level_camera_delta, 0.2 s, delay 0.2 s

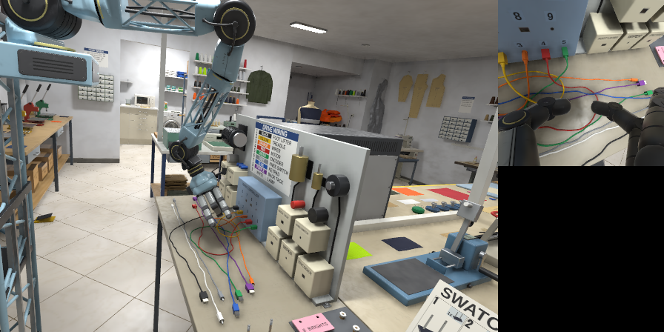R -57 439 991, 57 82 -9, 12 -18 -98, 32, tips 0 -29 158, 30 123 158, 0 27 160, -30 125 157. Base. Camera 565, 3 24 97, 99 -11 0

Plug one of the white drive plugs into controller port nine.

R515504397502505507501t500500500i500502498m500500500r500500500 B500500500
